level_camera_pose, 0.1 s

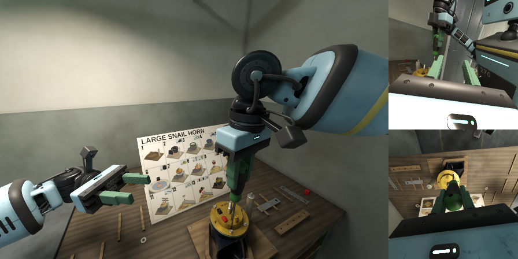R 97 204 247, -1 100 1, -83 0 -56, 32. L -124 220 236, 93 -20 -30, -30 0 -95, 46. Base. Camera 468, 0 34 94, 100 0 0
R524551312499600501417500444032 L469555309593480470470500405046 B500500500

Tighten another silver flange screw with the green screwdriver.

R524551312499600501417500444000
